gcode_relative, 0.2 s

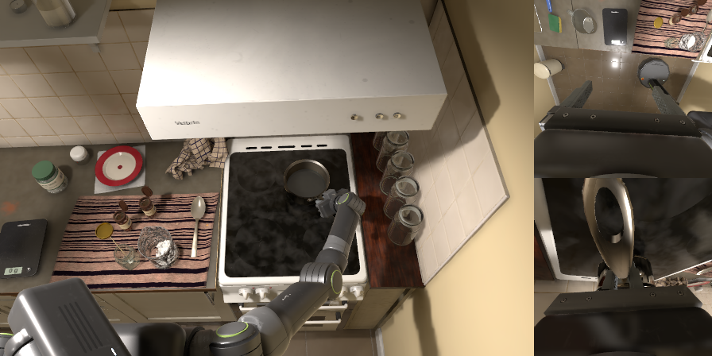R 658 -464 971, 50 34 -80, -54 84 2, 17. L 396 562 1537, 0 0 -100, 0 -100 0, 110. Camera -21 -336 2293, 51 4 -86, -1 -100 -5

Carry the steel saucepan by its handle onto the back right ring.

T1 G91 G1 X15.6 Y-9.3 Z-1.6 A0.1 B0.3 C-8.0 S0.0
